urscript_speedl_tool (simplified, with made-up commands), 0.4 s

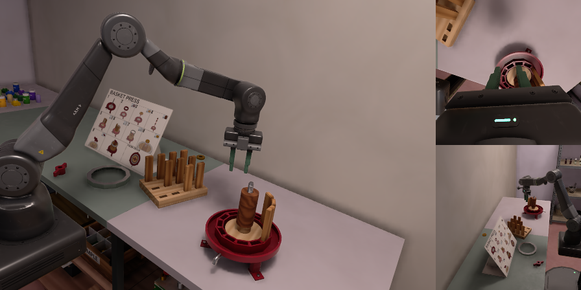R 111 424 877, 0 100 0, 99 0 -10, 34. Base. Camera 643, 4 38 93, 99 -11 0

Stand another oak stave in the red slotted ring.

speedl(in_tool([0.105, -0.138, 0.036, 0.01, -0.02, 0.67]), a=5)
rq_move(176)
set_base([0.000, 0.000, 0.000])
